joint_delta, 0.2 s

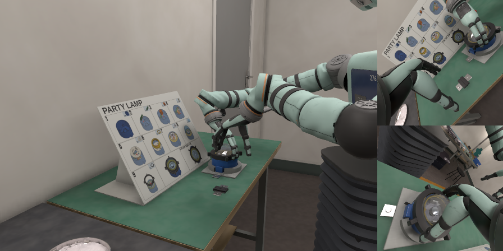R joints 66 41 -50 73 139 -109 -50, 508 -130 62, -1 0 -100, -57 82 0, 81, tips 12 -16 100, 18 94 101, 4 93 104. L joints 71 53 -56 116 79 -85 72, 502 79 142, 0 0 -100, -87 50 0, 81, tips 12 8 104, 18 -86 105, 3 -86 105. Torso joints 221. Camera 582 876 401, 5 -97 -23, -100 -5 -1

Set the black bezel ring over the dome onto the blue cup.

R499498500497498501498500t500507502i500495502m500494501 L500500500500500500500499t500500501i500500500m500499500
